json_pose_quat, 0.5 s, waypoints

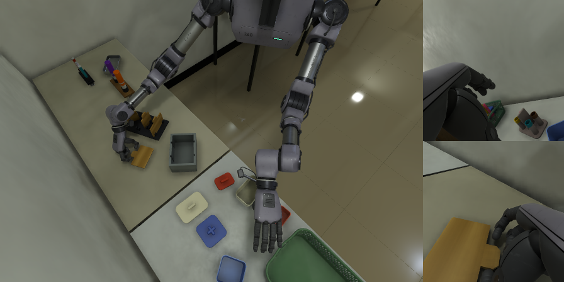R 577 -510 10, 2 43 -90, 98 -18 -7, 29, tips 16 16 109, 24 76 109, 5 44 74, -11 40 66, -27 37 59. L 816 116 269, 55 11 -83, -82 -12 -56, 96, tips 15 12 123, 26 -105 124, 5 -106 125, -16 -106 122, -40 -102 103. Base. Camera 923 6 996, -46 -14 -88, -26 97 -1
{"right": {"position": [0.577, -0.510, 0.010], "rotation": [0.165, -0.753, -0.620, -0.146], "gripper": 0.029, "thumb": [0.016, 0.016, 0.109], "index": [0.024, 0.076, 0.109], "middle": [0.005, 0.044, 0.074], "ring": [-0.011, 0.040, 0.066], "little": [-0.027, 0.037, 0.059]}, "left": {"position": [0.816, 0.116, 0.269], "rotation": [0.232, -0.725, 0.623, -0.179], "gripper": 0.096, "thumb": [0.015, 0.012, 0.123], "index": [0.026, -0.105, 0.124], "middle": [0.005, -0.106, 0.125], "ring": [-0.016, -0.106, 0.122], "little": [-0.040, -0.102, 0.103]}, "base": [0.000, 0.000, 0.000]}

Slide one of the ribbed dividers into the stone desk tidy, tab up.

{"right": {"position": [0.577, -0.510, -0.002], "rotation": [0.164, -0.753, -0.621, -0.146], "gripper": 0.028, "thumb": [0.016, 0.017, 0.109], "ring": [-0.011, 0.040, 0.065]}, "left": {"position": [0.816, 0.116, 0.270], "rotation": [0.228, -0.725, 0.625, -0.178]}}
